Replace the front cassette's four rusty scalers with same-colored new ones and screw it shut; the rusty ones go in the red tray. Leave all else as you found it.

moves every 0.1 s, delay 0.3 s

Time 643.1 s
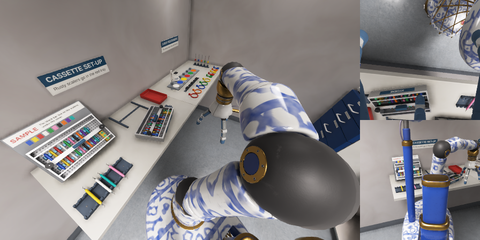C545 R543607340500600499423500436142t500418647i571541647m429541647e532538260

hold
R500497500
R500491500e500491500
R500483500e500482500
R500477500e500477500
R500473500e500478500
R500474500e500479500
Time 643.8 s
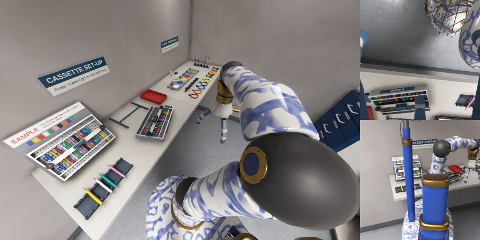C545 R543606340500600500423500436142t500418647i571541647m429541647e532539260

R500478500e500479500
R500480500e500479500
R500479500e500479500
R500481500e500479500
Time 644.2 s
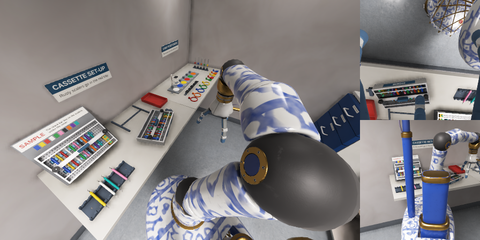C545 R543605340500600500423500436142t500418647i571541647m429541647e532539260

R500487500e500480501
hold
hold
hold
